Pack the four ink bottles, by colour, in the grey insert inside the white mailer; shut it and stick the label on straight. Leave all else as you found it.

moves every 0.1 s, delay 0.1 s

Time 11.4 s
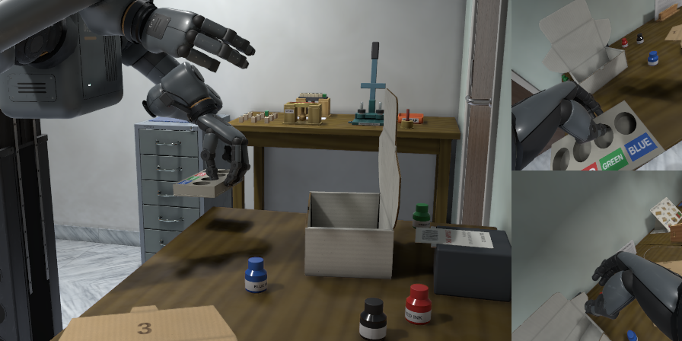C513 R491507476586545525529498404040t516518624i526575624m506575624r487540567e368520456 L482572547494598481406500534013t517471624i525441624m506441624r487458557e464546653

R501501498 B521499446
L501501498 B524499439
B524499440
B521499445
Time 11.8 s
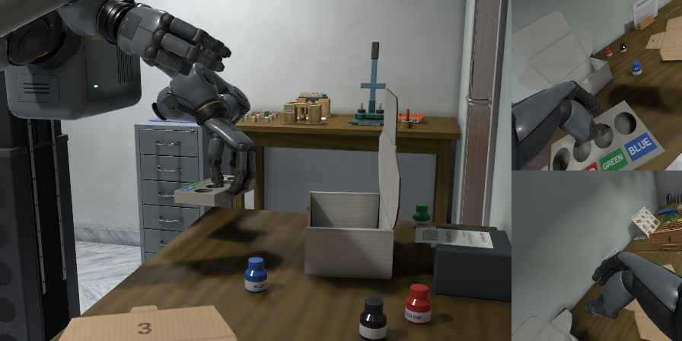C513 R483507458588545511513498401040t516518624i526575624m506575624r487540567e358520458 L486572529490598483413500549013t517471624i525441624m506441624r487458557e483546640

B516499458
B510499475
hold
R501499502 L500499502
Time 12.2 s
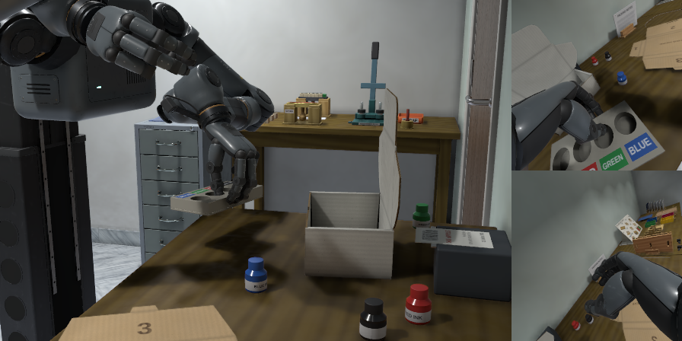C513 R475508447589545501502498400040t516518624i526575624m506575624r487540567e350521462 L485572517489598484419500558013t517471624i525441624m506441624r487458557e497546624

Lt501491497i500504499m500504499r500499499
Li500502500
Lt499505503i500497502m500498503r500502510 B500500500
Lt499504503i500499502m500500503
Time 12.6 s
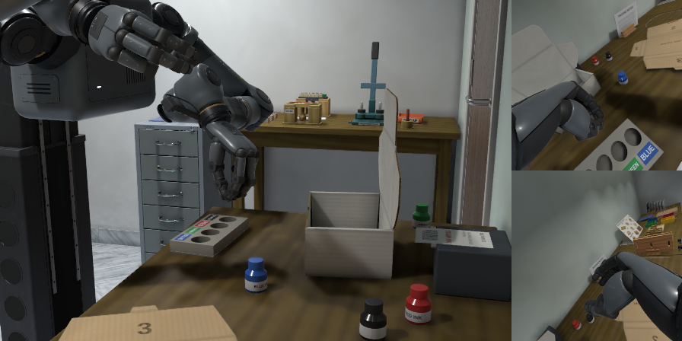C513 R476507448589545501503498400040t516518624i526575624m506575624r487540567e351520461 L486572518489598484418500558000t518459621i524446623m506448622r486457557e497546625

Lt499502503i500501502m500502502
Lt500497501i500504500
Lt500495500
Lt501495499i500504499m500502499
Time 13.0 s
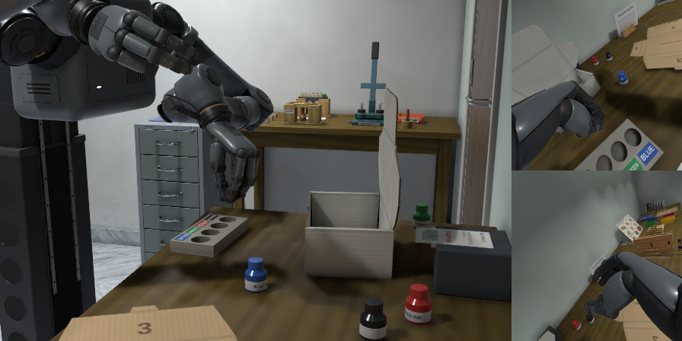C513 R476507448589545501503498400040t516518624i526575624m506575624r487540567e351520461 L486572518489598484418500558000t517461624i524447625m506449625r487460566e497546625

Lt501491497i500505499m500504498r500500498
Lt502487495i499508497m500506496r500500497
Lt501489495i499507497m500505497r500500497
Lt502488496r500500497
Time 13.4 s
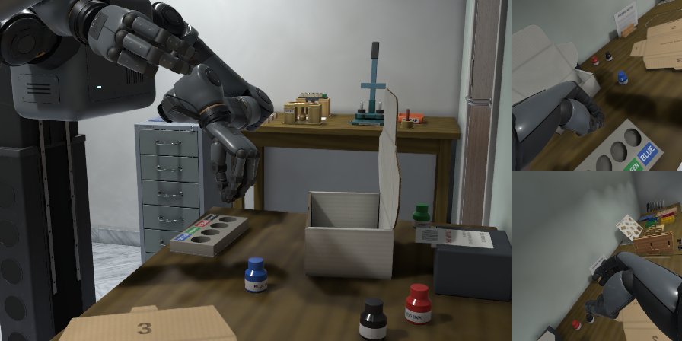C513 R476507447589545501503498400040t516518624i526575624m506575624r487540567e351520461 L486572518489598484418500558000t517458623i524449625m506451623r487460564e497546625

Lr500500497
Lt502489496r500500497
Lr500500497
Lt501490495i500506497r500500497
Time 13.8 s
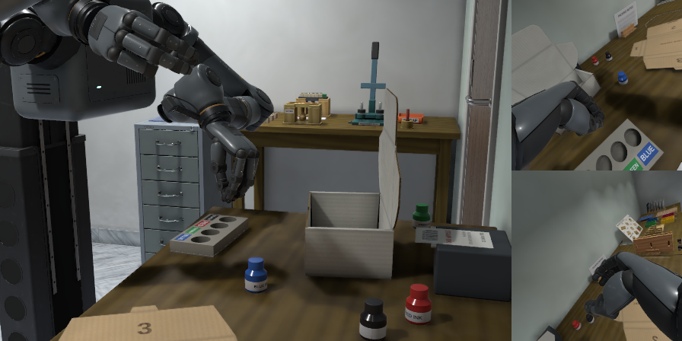C513 R476507447589545501503498400040t516518624i526575624m506575624r487540567e351520461 L486572518489598484418500558000t516458623i524448625m506451623r487460560e497546625

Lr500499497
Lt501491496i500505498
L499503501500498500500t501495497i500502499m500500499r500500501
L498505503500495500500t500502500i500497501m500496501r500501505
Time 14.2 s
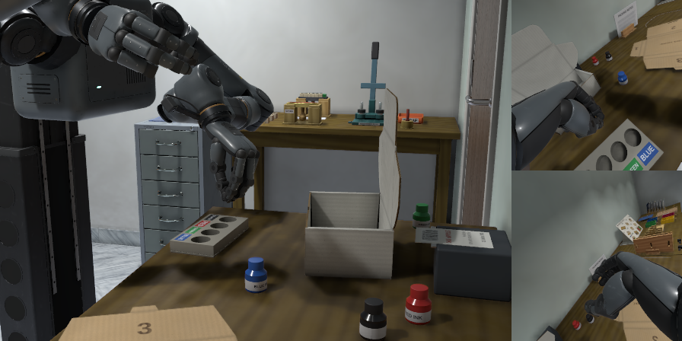C513 R476507447589545501503498400040t516518624i526575624m506575624r487540567e351520461 L486572518489598484418500558000t516458622i524448624m506451623r487459557e497546625

L498506503500494500500t500510501i501489502m500488502r500501505
L498506503500495500500t500507501i501493500m500492501r500501506
L497506503500495500500t500510501i501491500m500490501r500500505
L498506503500494500500t500503500i500497499m500497500
